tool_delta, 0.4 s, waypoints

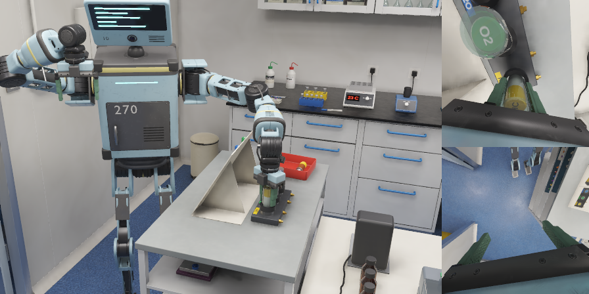R -485 408 1530, 0 100 0, 99 0 14, 110. L 179 763 1454, 0 100 1, 65 0 -76, 39. Base. Camera 840, 1 36 93, 100 -1 0

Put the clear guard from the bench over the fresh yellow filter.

R500500500 L500500501500500500527 B500500500
